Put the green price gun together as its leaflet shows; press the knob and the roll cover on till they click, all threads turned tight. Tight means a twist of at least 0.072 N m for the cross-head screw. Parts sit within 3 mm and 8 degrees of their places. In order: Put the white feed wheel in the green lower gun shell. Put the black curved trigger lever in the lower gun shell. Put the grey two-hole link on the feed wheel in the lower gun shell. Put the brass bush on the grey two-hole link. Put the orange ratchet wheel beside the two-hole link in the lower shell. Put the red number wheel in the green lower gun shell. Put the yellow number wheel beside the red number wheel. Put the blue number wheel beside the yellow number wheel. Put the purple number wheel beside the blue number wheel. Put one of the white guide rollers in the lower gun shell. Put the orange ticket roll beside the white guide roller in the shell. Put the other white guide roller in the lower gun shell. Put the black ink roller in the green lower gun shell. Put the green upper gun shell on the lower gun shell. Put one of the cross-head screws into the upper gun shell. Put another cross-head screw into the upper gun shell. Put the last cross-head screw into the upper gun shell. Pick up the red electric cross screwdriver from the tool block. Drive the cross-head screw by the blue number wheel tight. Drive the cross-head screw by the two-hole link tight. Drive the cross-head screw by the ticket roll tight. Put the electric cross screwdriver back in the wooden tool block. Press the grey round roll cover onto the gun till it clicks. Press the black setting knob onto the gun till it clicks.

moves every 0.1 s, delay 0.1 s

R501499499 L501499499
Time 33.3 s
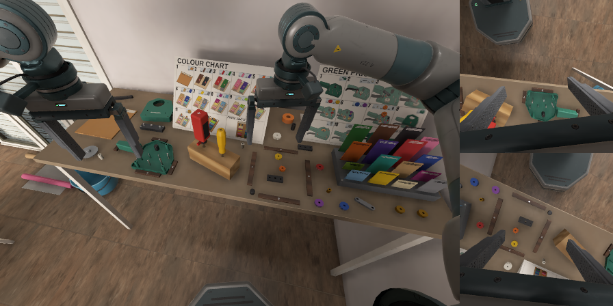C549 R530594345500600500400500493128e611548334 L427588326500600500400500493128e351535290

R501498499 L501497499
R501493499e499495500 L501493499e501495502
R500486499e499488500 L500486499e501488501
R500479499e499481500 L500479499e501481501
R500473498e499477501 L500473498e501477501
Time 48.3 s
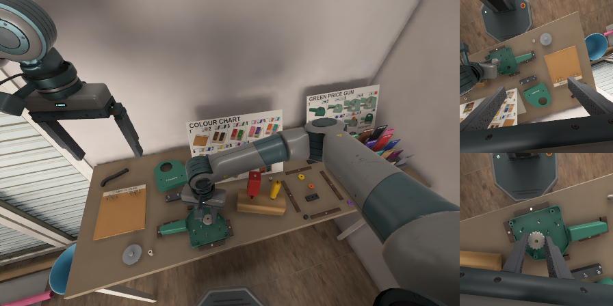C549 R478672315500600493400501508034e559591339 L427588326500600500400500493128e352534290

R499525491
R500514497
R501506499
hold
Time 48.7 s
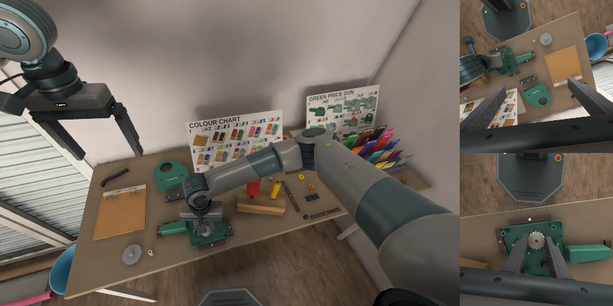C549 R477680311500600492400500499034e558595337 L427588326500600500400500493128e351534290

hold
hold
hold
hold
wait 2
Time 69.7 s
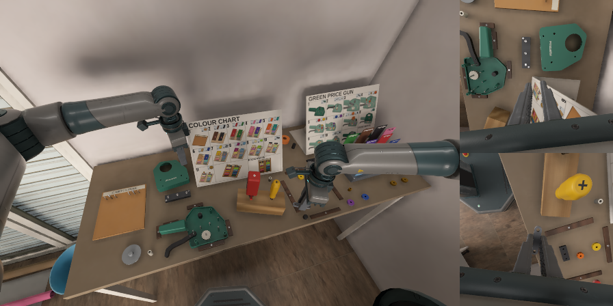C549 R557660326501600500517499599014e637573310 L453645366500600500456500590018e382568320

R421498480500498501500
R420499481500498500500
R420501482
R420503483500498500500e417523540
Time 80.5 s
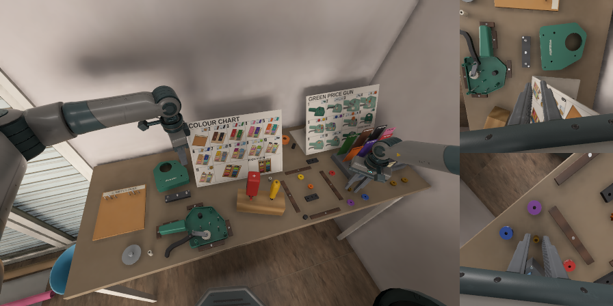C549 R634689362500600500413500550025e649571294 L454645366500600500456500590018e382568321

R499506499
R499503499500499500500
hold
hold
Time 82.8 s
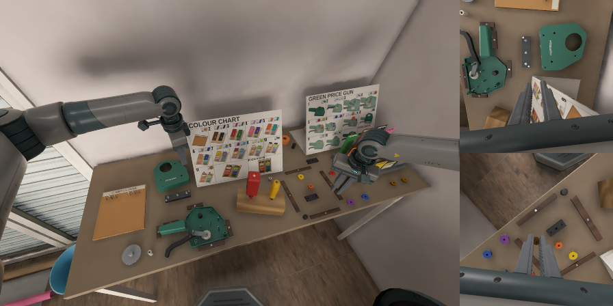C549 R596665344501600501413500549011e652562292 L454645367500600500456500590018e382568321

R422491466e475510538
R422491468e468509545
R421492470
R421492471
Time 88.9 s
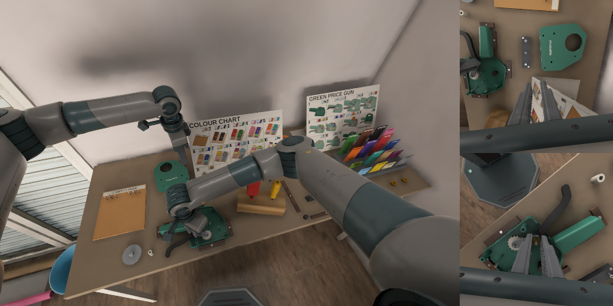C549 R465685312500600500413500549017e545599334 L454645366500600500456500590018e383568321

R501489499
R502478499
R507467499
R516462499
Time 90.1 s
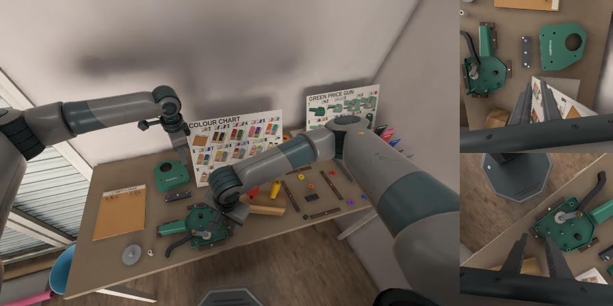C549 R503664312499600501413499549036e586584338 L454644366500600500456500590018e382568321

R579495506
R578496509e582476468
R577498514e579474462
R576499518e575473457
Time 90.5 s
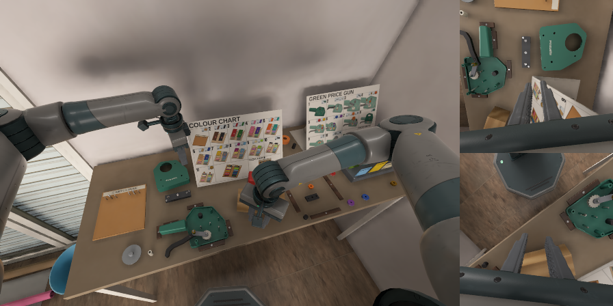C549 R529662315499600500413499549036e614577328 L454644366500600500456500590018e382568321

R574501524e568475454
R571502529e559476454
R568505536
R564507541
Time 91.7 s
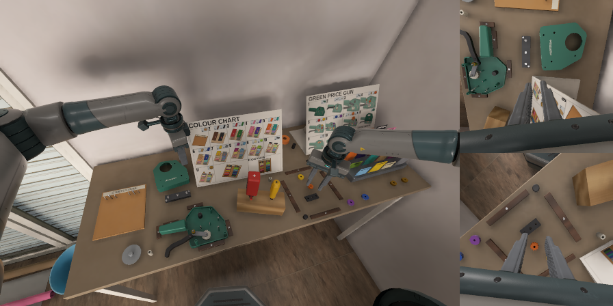C549 R588674360500600499413500549036e641567307 L454644366500600500456500590018e382568321

R509531515
R503525505
R499515500
hold
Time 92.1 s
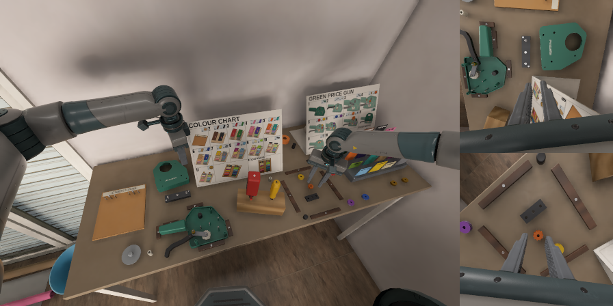C549 R592684366500600499413500549036e637572309 L454644366500600500456500590018e382568320

hold
hold
hold
hold
hold
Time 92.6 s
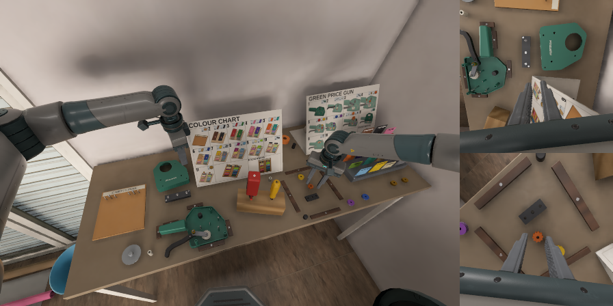C549 R592685366500600500413500549036e637572309 L454644366500600500456500590018e382568321

R498498498
hold
hold
R498499499
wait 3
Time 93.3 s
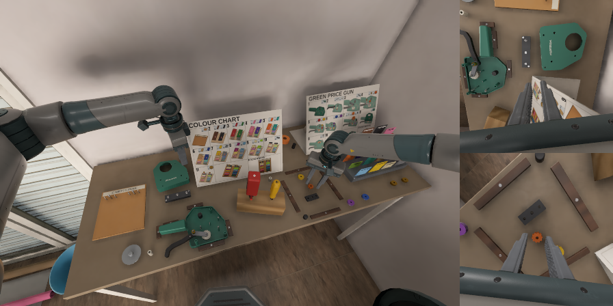C549 R591685366500600500413500549036e637572310 L454644366500600500456500590018e382568321

R499503499
R498508499
R498510499
R498508500
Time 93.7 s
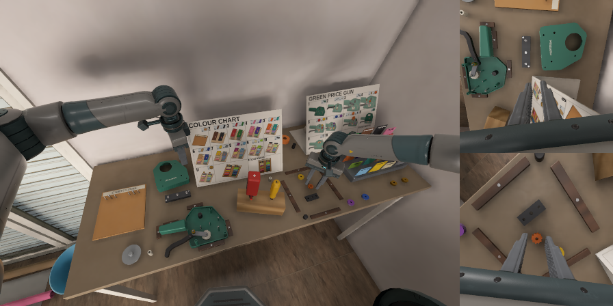C549 R591688366500600500413500549036e636574310 L454644366500600500456500590018e382568321

R499506500
R499505499
R499504498
hold
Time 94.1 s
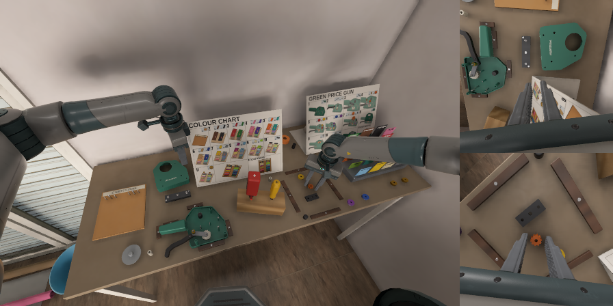C549 R591690366500600500413500549036e636575310 L454644366500600500456500590018e382568321

R500501499
hold
R500499499500500500464
hold
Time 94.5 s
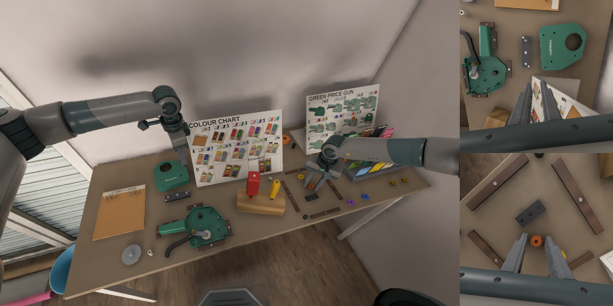C549 R591690366500600500413500549036e635575310 L454644366500600500456500590018e382568321

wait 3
R499499499
hold
hold
R499486499
R499472498
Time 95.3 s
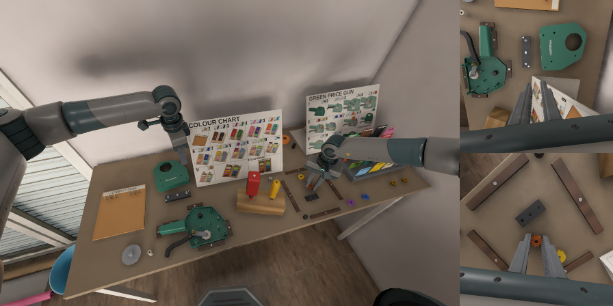C549 R591690366500600500413500549022e636575310 L454644366500600500456500590018e382568321

R495458493
R489452485e511475494
R479455470
R468461457
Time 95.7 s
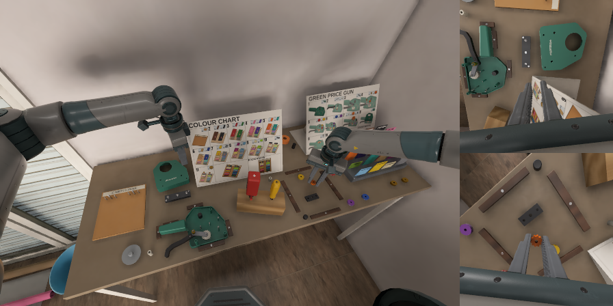C549 R588675362500600501413500549022e640567307 L454644366500600500456500590018e382568321

R460469446
R454475443
R450480442
R446484443
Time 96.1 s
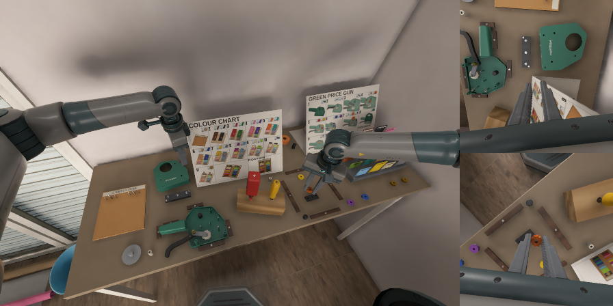C549 R574666344500600501413500549022e642565306 L454644366500600500456500590018e382568321

R443486446e479507523
R440488450e471509531
R436489456e460512539
R432490461e449517544
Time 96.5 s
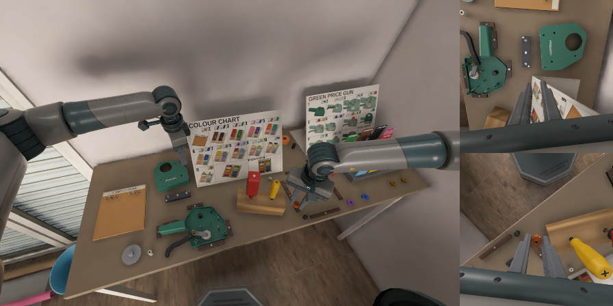C549 R554662327500600501413500549022e634568315 L454645367500600500456500590018e382568321

R428492469e439519547
R426495475e430519547
R424498481
R423501486
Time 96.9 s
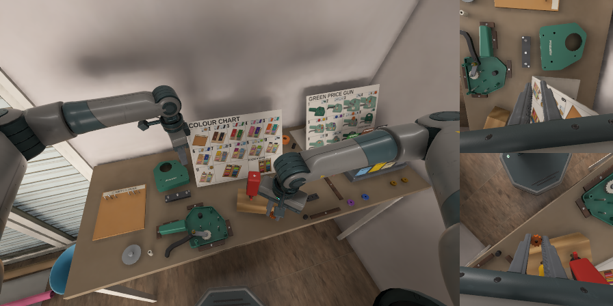C549 R530660317500600500413500549022e611575330 L454644366500600500456500590018e382568321

R422504489
R423507490
R424511490
R425515490
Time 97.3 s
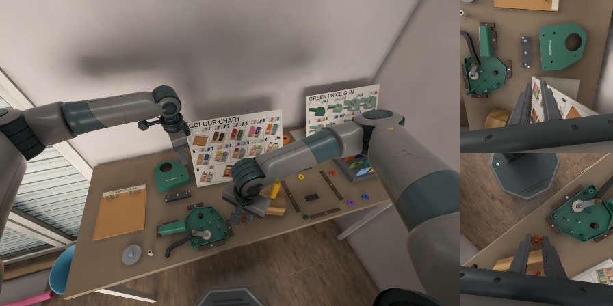C549 R504663314501600499413501549022e583582339 L454644366500600500456500590018e383568321

R428520490e425522504
R433525491e432522498
R448531492
R466535494
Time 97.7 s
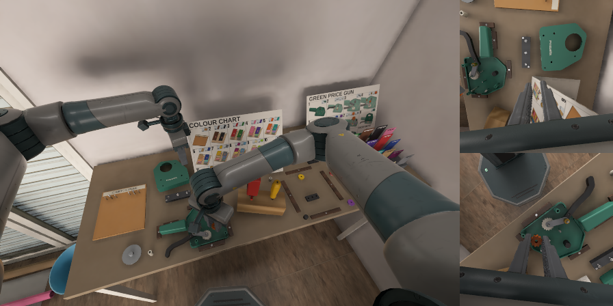C549 R481671311501600499413501549022e559590339 L454644366500600500456500590018e383568321

R484532496
R495524499
R500514500
hold
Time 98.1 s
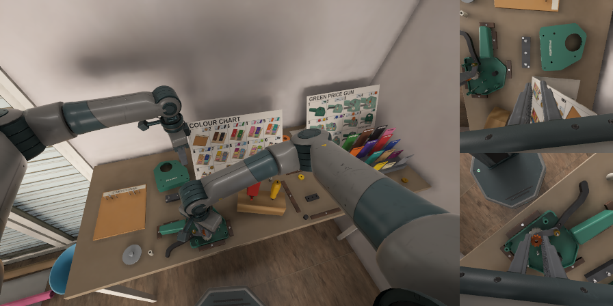C549 R476680311500600500413500549022e555596337 L454645366500600500456500590018e383568321

hold
hold
hold
hold
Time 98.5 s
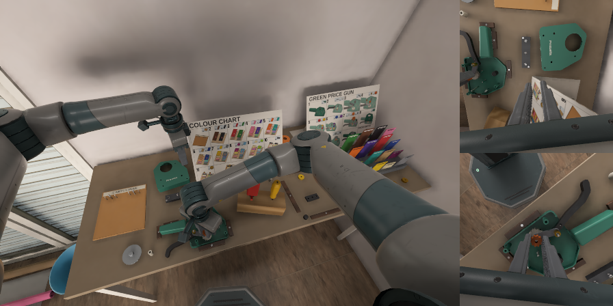C549 R477681311500600500413500549022e555596337 L454645366500600500456500590018e383568321

R501499499
hold
R502499499
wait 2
R502500499
hold
R501502499
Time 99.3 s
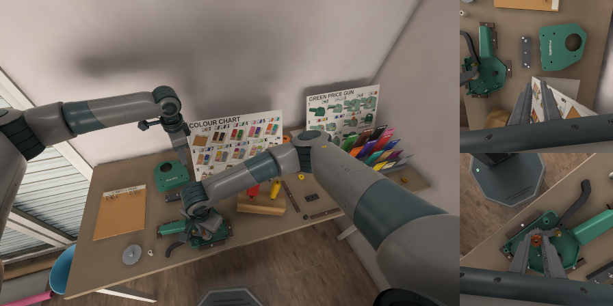C549 R477681311500600500413500549022e556596337 L454645366500600500456500590018e383568321

R501502499
R501503499
R501502499
R501502499
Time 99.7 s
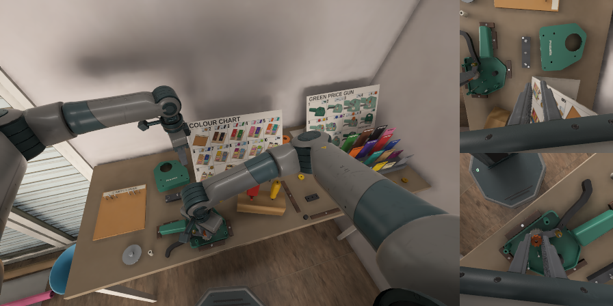C549 R477682310500600500413500549022e556597336 L454645366500600500456500590018e383568321

R501502499
R501503499
R501505499
R501506499
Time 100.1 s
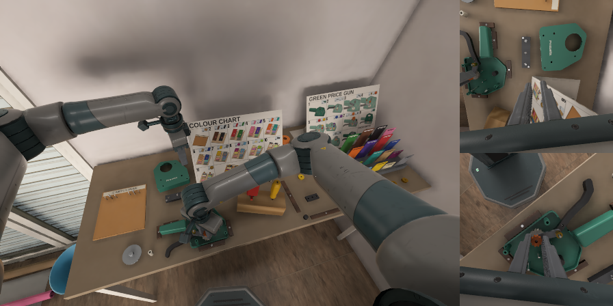C549 R477683310500600500413500549022e556598336 L454645366500600500456500590018e383568321

R501506499
hold
hold
hold
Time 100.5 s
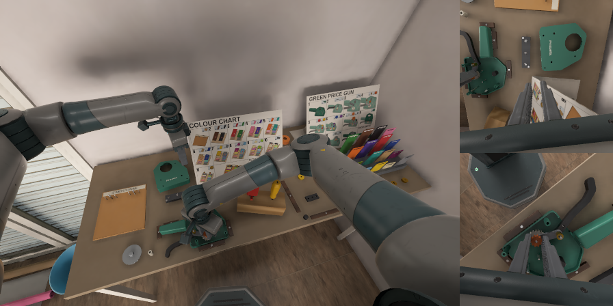C549 R477685311500600500413500549022e556599336 L454645366500600500456500590018e383568321

R501500499500500500510
R501500499500500500506
R501499499
R501491499
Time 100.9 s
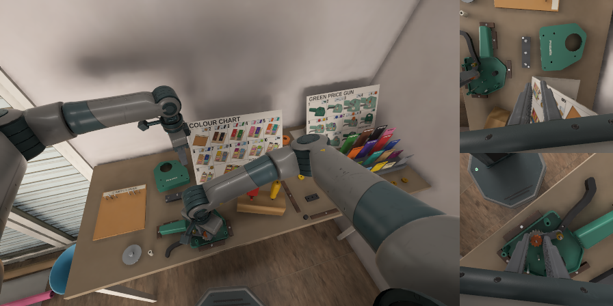C549 R477685311500600500413500549028e556599336 L454645366500600500456500590018e383568321

R501479499
R506467499501502500500
R513460500501504500500
R530460499500507500500
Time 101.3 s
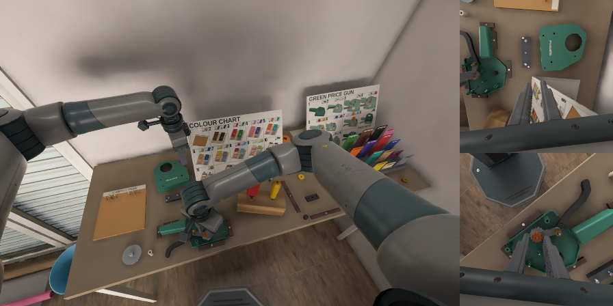C549 R478676310500600500414500551028e557594338 L454645366500600500456500590018e383568321

R551465500500510500511
R568472501500512500500
R578480501500513500500
R582486502499513500500
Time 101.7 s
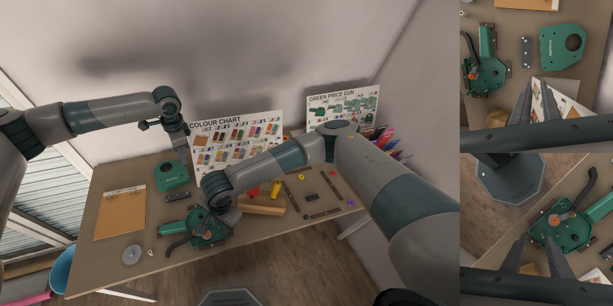C549 R498666311499600501421499561039e577588339 L454645366500600500456500590018e383568321

R583491503499513499500
R582494506499513499500e588481472
R582496509500513499500e587478465
R581497513500513499500e585475459
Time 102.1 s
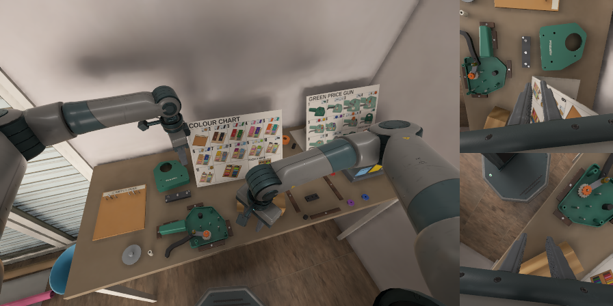C549 R525664314500600500431500573039e608582330 L454645366500600500456500590018e382568321

R580499517500513499500
R578501524500513499500
R576502530500513500500
R573502537500513500500
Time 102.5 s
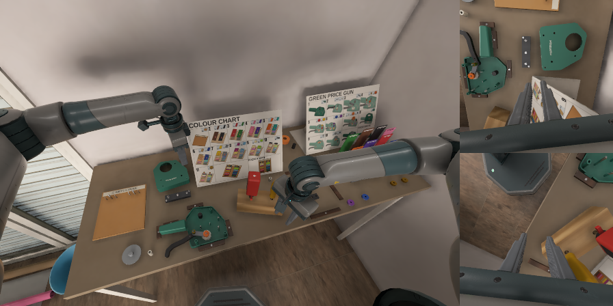C549 R552664322500600500443500582039e633574313 L454644366500600500456500590018e382568321

R569503542500513500500e540478460
R566503547500513499500
R563503551500513499500
R562503553501513499500
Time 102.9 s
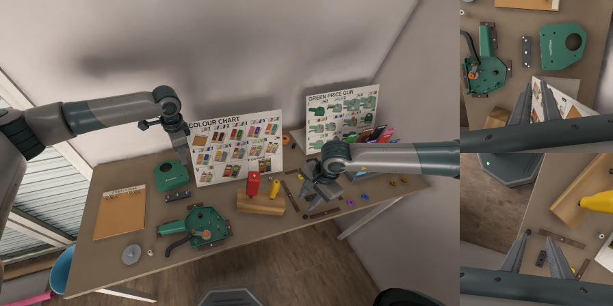C549 R575665338500600499456501590039e645568301 L454644367500600500456500590018e382568321

R561503554501513500500
R560503555501512500500
R559504555501511499500e497498505
R558506556501508499500e492500512
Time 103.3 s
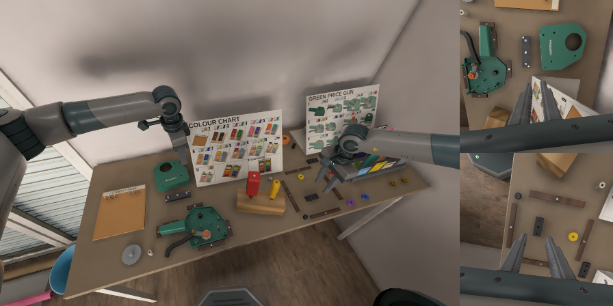C549 R595667357499600499470501595039e647566298 L454644366500600500456500590018e382568321

R557509556e487504518
R555514556e482508523
R552519554e477516526
R543527544e474521527
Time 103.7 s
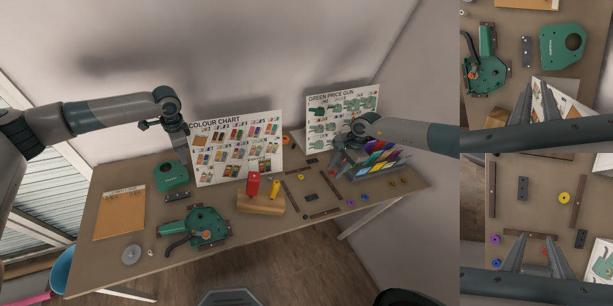C549 R615672376499600499474501596039e643568304 L454644366500600500456500590018e382568321

R530534531
R516535518
R507530507
R501520501
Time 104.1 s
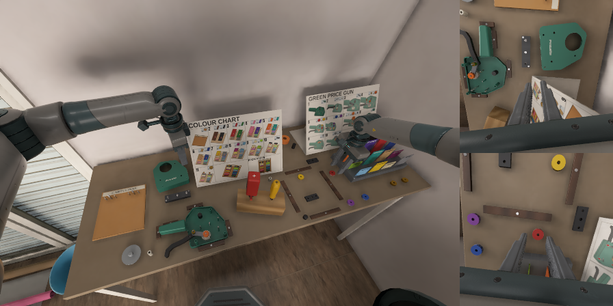C549 R623683385499600499474501597039e636575310 L454644366500600500456500590018e382568320

hold
hold
hold
R498499499
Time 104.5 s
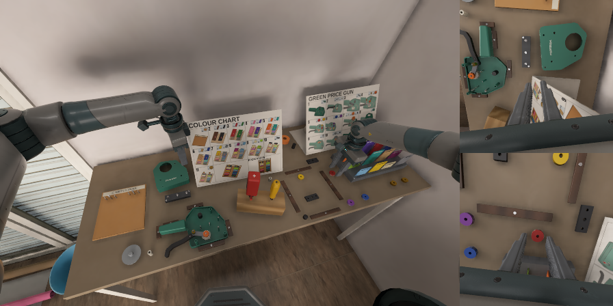C549 R623686385500600500474500596039e635577310 L454644366500600500456500590018e382568321

hold
hold
R497498499
R496498499
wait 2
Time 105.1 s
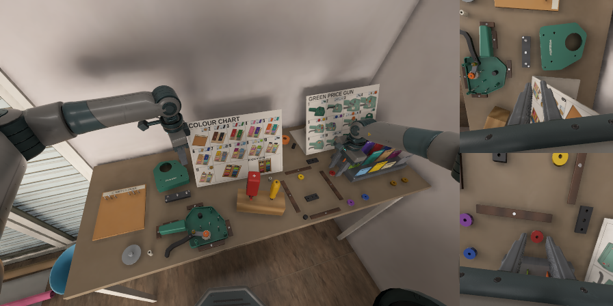C549 R622686385500600500474500596039e635577311 L454644366500600500456500590018e382568321

hold
R499503499
R498507499
R498509499
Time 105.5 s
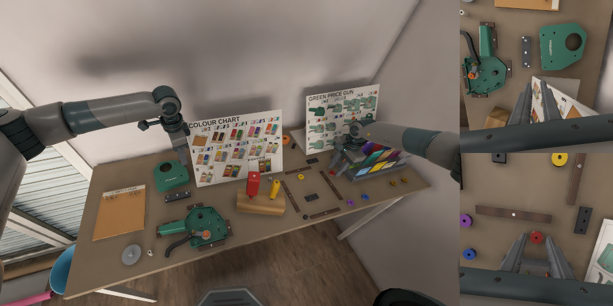C549 R622687385500600500474500596039e634578311 L454644366500600500456500590018e382568321

R498507499
R499506499
R499505499
R499504499
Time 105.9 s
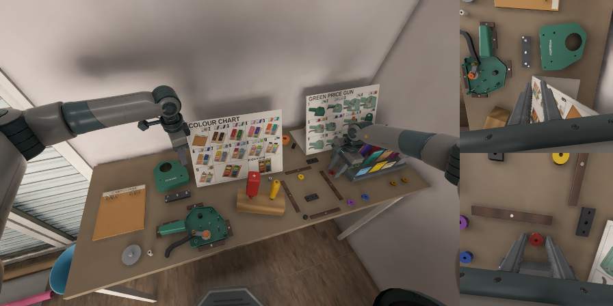C549 R622690385500600500474500596039e633579311 L454644366500600500456500590018e382568320

hold
hold
hold
R499499498500500500461
hold
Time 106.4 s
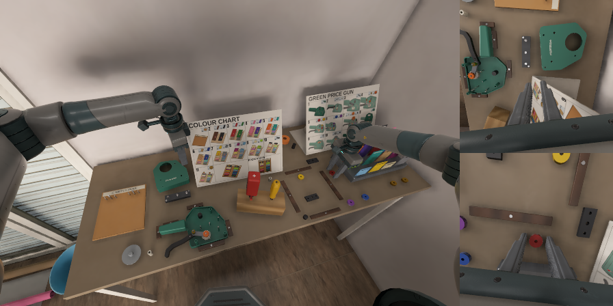C549 R622691385500600500474500596039e633580312 L454644366500600500456500590018e382568321

hold
R500498499
hold
hold
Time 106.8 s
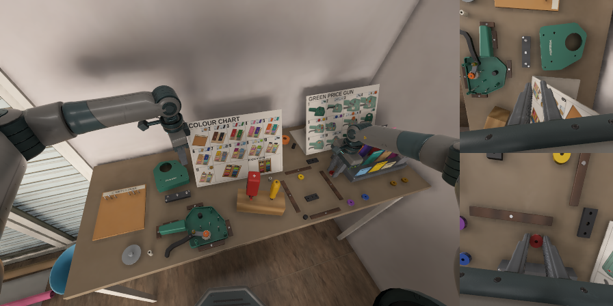C549 R622691385500600500474500596027e632580312 L454644366500600500456500590018e382568321

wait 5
R499498498
hold
hold
hold
R499484499
R499468499
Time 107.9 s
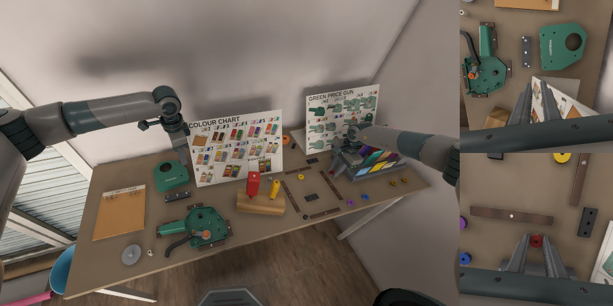C549 R622691385500600500474500596027e633579311 L454644366500600500456500590018e382568321

R499448499
R498437497500500500500
R493434492
R486439485
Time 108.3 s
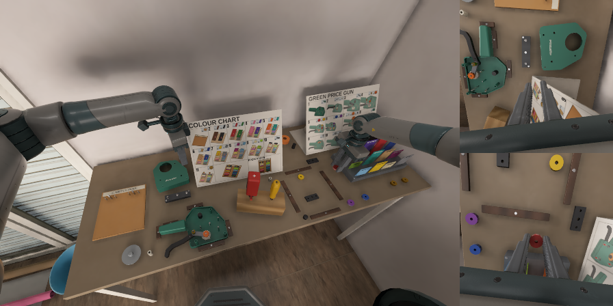C549 R622674385500600501474500596027e640569307 L454644366500600500456500590018e382568320

R471449472499501500500e517473484
R458459460e516478483
R447469451499501500500e513484485
R442477446e511489486
